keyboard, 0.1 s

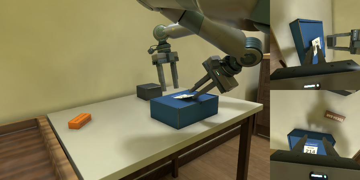R 157 210 871, 12 98 -18, 83 0 56, 70. L 231 207 737, -43 64 64, -36 -77 53, 16. Base. Camera 322, -1 24 97, 100 6 0

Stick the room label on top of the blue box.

R> d1 f8 s1 L> d1 r1 s2
